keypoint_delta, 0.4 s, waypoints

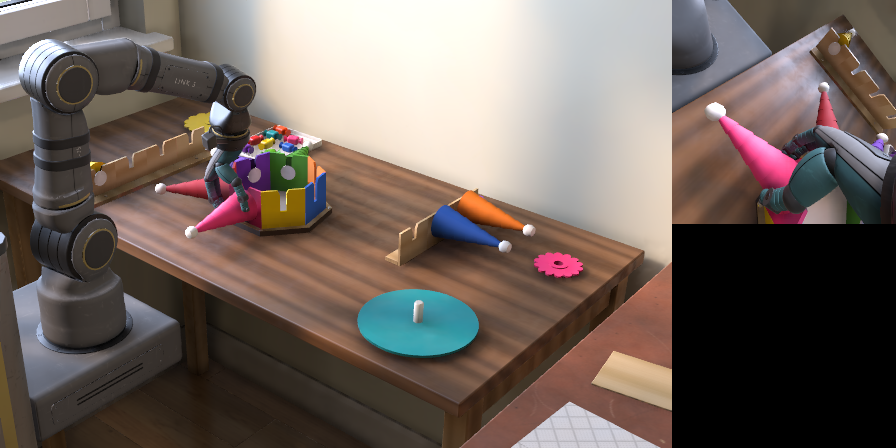R -165 799 1574, 40 86 -31, -64 50 58, 41, tips 12 12 104, 18 64 105, 3 68 105. Base. Camera 844, 0 46 89, 100 -1 0

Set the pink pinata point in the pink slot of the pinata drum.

R500500500491507507507494492t500500500i500500500m500500500 B500500500
